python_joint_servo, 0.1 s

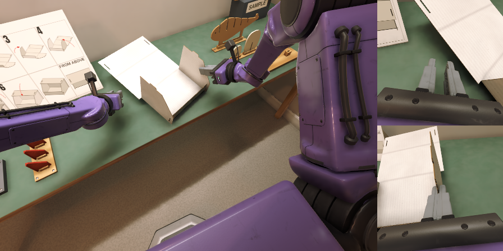R joints 136 9 -20 108 137 -64 48, 613 -316 106, 81 40 -42, 45 -90 0, 1. L joints 107 21 50 92 19 37 92, 668 25 64, 78 -32 -54, -37 -93 1, 20. Torso joints 615. Camera 115 -30 578, 50 -23 -83, -41 -91 0
right.servo_j([2.371, 0.153, -0.348, 1.890, 2.385, -1.116, 0.837])
right.gripper.move(0.001)
left.servo_j([1.865, 0.359, 0.876, 1.609, 0.323, 0.651, 1.602])
left.gripper.move(0.020)
torso.move(0.615)

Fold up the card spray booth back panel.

right.servo_j([2.356, 0.180, -0.352, 1.863, 2.368, -1.144, 0.837])
right.gripper.move(0.000)
left.servo_j([1.693, 0.353, 0.931, 1.354, 0.208, 0.414, 1.639])
